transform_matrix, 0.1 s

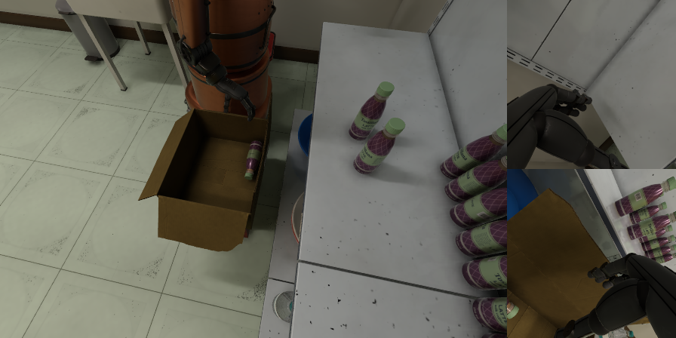R 174 -478 631, 7 -22 -97, 99 -13 10, 74, tips 13 -5 105, 17 80 107, 3 84 105, -10 84 102. L 427 -46 890, 0 0 -100, -100 0 0, 81, tips 13 10 103, 18 -89 104, 3 -89 105, -11 -90 102. Camera 322 -978 1191, -10 48 -87, 98 20 0
right matrix: 0.151 0.986 0.068 0.174 0.967 -0.133 -0.218 -0.478 -0.206 0.099 -0.974 0.631; gripper: 0.074; thumb: 0.013 -0.005 0.105; index: 0.017 0.080 0.107; middle: 0.003 0.084 0.105; ring: -0.010 0.084 0.102
left matrix: 0.000 -1.000 0.000 0.427 -1.000 0.000 0.000 -0.046 0.000 0.000 -1.000 0.890; gripper: 0.081; thumb: 0.013 0.010 0.103; index: 0.018 -0.089 0.104; middle: 0.003 -0.089 0.105; ring: -0.011 -0.090 0.102

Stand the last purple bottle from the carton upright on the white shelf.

right matrix: 0.106 0.987 0.118 0.169 0.991 -0.096 -0.089 -0.477 -0.077 0.127 -0.989 0.580; index: 0.017 0.084 0.106; ring: -0.011 0.084 0.102
